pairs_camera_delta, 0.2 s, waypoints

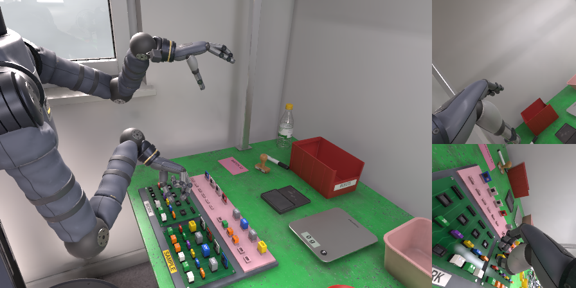R -121 165 940, 18 98 -6, 93 -15 33, 17, tips 14 31 124, 24 63 125, 6 63 125, -10 41 62, -22 40 55. L 1 -212 906, 63 62 47, -75 64 16, 96, tips 15 12 123, 21 -106 124, 4 -106 125, -13 -107 122, -28 -104 102. Base. Camera 1421, 3 -89 -46

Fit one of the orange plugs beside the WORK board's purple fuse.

R: position x=+47 y=+12 z=-21 rotation rx=+0.0 ry=-0.9 rz=-0.5 grip=-1 thumb thumb_x=+1 thumb_y=+0 thumb_z=+0 index index_x=+0 index_y=+0 index_z=+0 middle middle_x=+0 middle_y=+0 middle_z=+0 ring ring_x=+0 ring_y=+0 ring_z=+2 little little_x=+1 little_y=-2 little_z=+2 | L: position x=+0 y=+0 z=+0 | base forward=+0 left=+0 turn_left=+0.0
